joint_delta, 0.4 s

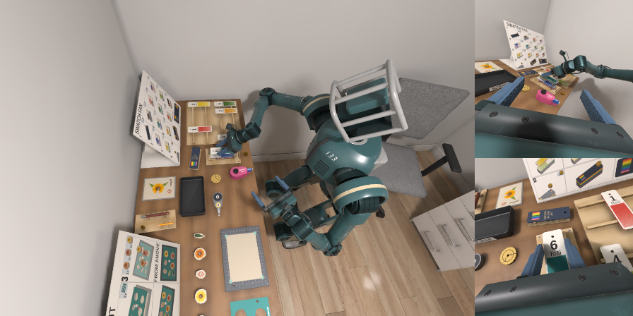R joints 58 48 -67 122 -153 80 68, 527 -181 66, 75 1 -67, 0 -100 0, 41. L joints 0 14 10 142 -98 73 -26, 361 104 186, 46 -89 -7, -88 -46 9, 110. Torso joints 298. Base. Camera 585 491 1004, -13 -54 -83, -99 12 7

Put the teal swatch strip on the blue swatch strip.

R492497496489490488500491 B500500500
